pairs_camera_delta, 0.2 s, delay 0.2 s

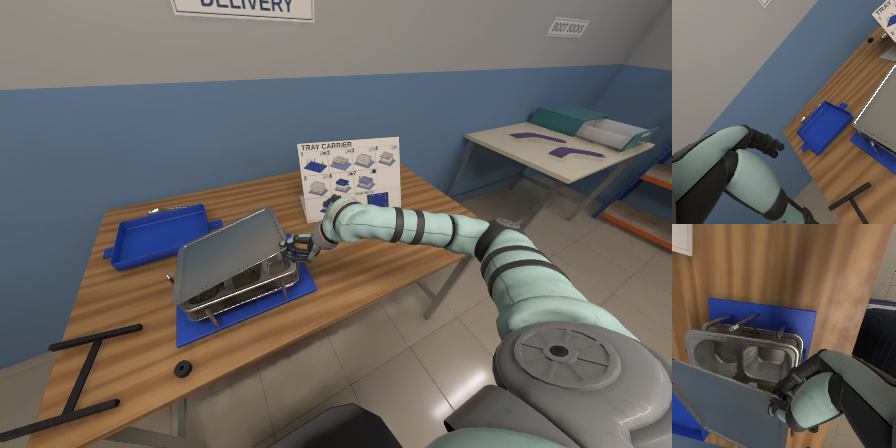R -128 55 551, -97 -4 25, 12 81 58, 0, tips 12 33 103, 18 43 105, 4 46 105. L -474 -9 188, -5 73 68, 45 62 -64, 81, tips 13 10 103, 18 -89 104, 3 -90 105. Base. Head -27 37. Camera 613, 5 -73 -68

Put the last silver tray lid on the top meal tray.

R: position x=+7 y=+28 z=+24 rotation rx=-3.3 ry=+7.7 rz=-11.5 thumb thumb_x=+6 thumb_y=+33 thumb_z=-21 index index_x=-2 index_y=-16 index_z=-9 middle middle_x=+0 middle_y=-9 middle_z=-4 | L: position x=+0 y=+0 z=+0 rotation rx=+0.1 ry=+0.1 rz=-0.1 | base forward=+0 left=+0 turn_left=+0.0
